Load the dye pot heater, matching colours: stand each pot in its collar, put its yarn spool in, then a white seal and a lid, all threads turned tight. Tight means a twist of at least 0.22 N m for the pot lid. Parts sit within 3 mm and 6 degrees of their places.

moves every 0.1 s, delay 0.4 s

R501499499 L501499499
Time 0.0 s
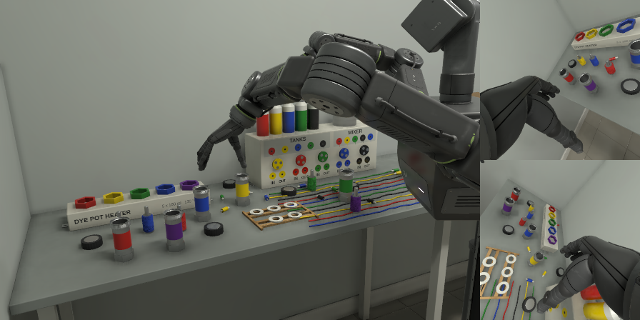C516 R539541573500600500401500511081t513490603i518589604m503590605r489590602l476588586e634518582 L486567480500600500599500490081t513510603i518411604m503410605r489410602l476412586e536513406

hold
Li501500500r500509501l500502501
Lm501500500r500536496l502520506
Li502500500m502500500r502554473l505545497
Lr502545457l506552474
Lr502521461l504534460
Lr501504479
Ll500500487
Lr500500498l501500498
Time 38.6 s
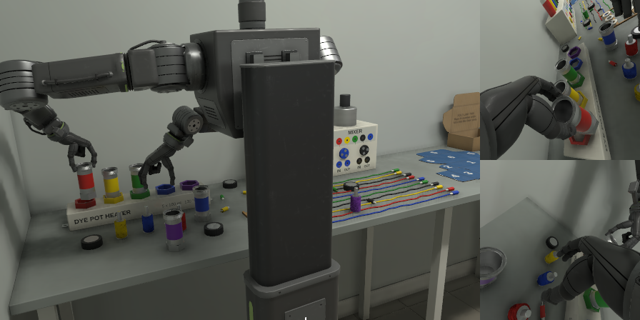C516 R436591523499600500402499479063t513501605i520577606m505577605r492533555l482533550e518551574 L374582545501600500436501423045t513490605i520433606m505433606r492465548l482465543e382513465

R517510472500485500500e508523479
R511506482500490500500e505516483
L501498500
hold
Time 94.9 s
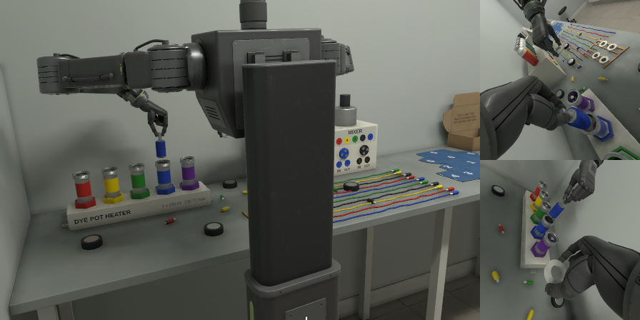C516 R487569583500600500403500526026t512513604i513566605m505537553r491536547l482535543e582513592 L428565578500600500407500463001t513470604i513452606m505462553r491464547l482465543e385511502

L501522499
L501526499
L501529499
L500531498
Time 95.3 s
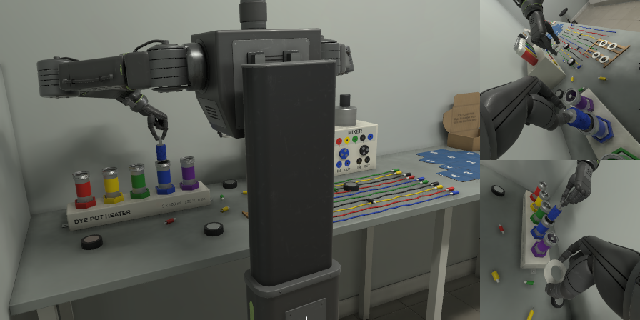C516 R487569583500600500403500526026t512513604i513566605m505537553r491536547l482535543e582513592 L428568578502600501407502463001t513470604i513452606m505462553r491464547l482465543e385513501

L501530498e504512506
L501529499e504511505
L501525499e504510505
L500520499e504509506
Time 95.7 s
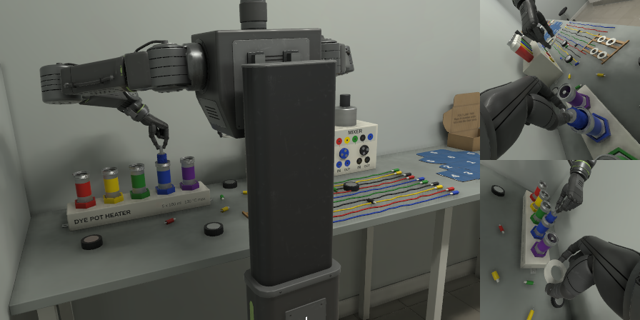C516 R487570583500600500403500526026t512513604i513566605m505537553r491536547l482535543e582513592 L428577578502600501407502463001t513470604i513452606m505462553r491464547l482465543e386517502

L500512499
hold
hold
hold
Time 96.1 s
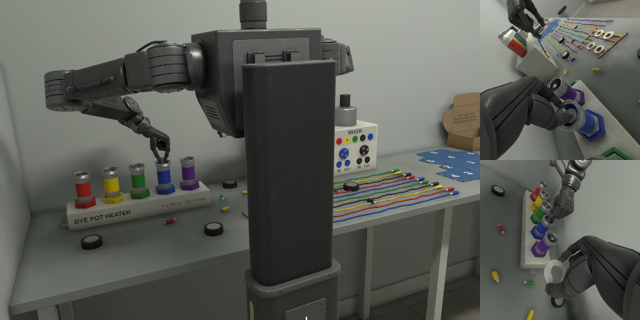C516 R487569583500600500403500526026t512513604i513566605m505537553r491536547l482535543e582513592 L429587578502600501407502463001t513470604i513452606m505462553r491464547l482465543e387521504

Lt502491497i502510497
Lt501497499i501503499
Lt500501500i500499500
Lt500502500
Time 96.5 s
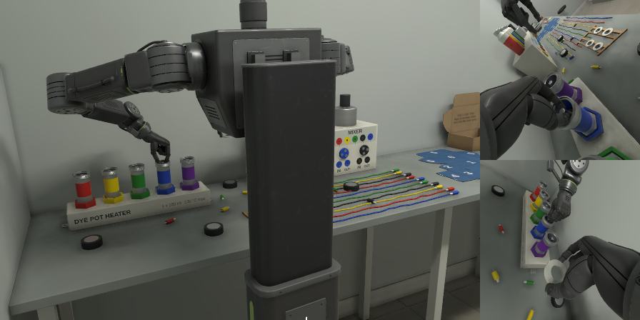C516 R487570583500600500403500526026t512513604i513566605m505537553r491536547l482535543e582513592 L429591578502600501407502463001t513470604i513452606m505462553r491464547l482465543e387522504

Lt500502500i499499500
Lt500504500i499498500
Lt500505500i499496499
Lt500506500i499495499
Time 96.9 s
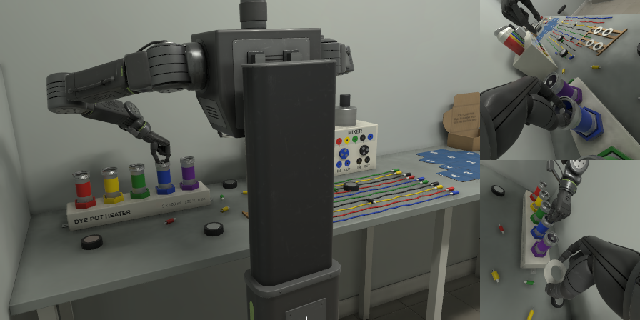C516 R487570583500600500403500526026t512513604i513566605m505537553r491536547l482535543e582513592 L429591578501600501407502463002t513471604i514450606m505462553r491464547l482465543e387522504

Lt500507501
Lt500508502i499494501
L501499498t500509502
L501492498t501510502i499493502
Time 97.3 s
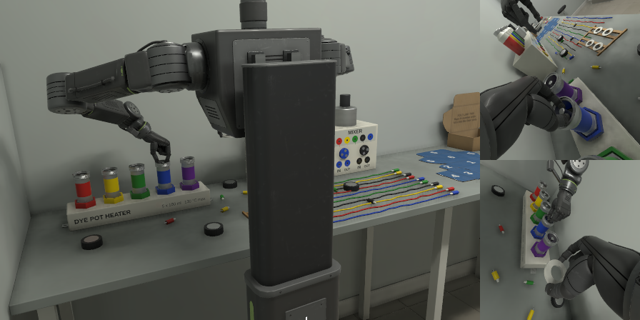C516 R487570583500600500403500526026t512513604i513566605m505537553r491536547l482535543e582513592 L429591578501600501407502463002t513471604i513450605m505462553r491464547l482465543e387522504

L503485498500499500500t501511502
L510479495500496500500i499493501
R501499498 L519478492500492500500t500509501i499494501
L531484488500486500500t500499500i500501500m500500502r500500501l500500501
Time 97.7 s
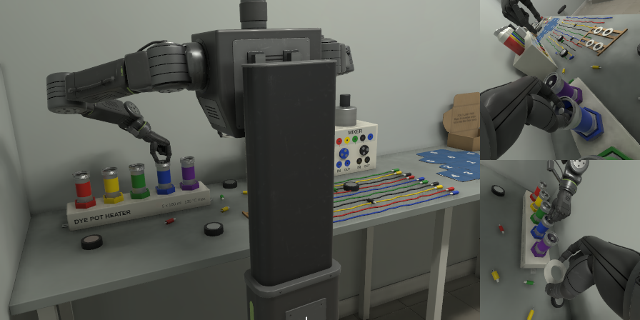C516 R487570583500600500403500526026t512513604i513566605m505537553r491536547l482535543e582513592 L429590578501600501407502463003t513471603i513449604m505462553r491464547l482465543e387522504

L542491485500482500500t499495500i500503500m500501505r500501503l500501503
L550500482500478500500t499494499m500501505r500502507
L553508481500477500500i500503499m500500503l500502505
L555516480499477499500m500500502r500500503l500500503
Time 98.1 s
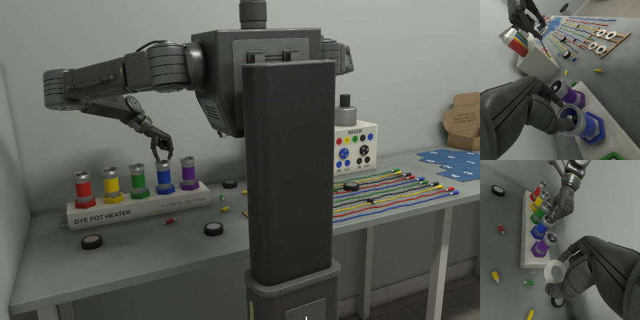C516 R486570583500600500403500526026t512513604i513566605m505537553r491536547l482535543e582513592 L431585577501600501409502459017t513481605i512442606m505462553r491464547l482465543e386519503

L555523480500477499500t500499500i500501500m500500502r500500502
L555528480500476499500r500500502l501500501
R499500499 L554530481501476499500m500500502l501501502
R492502500500498500500 L553531482501475499500m500500502
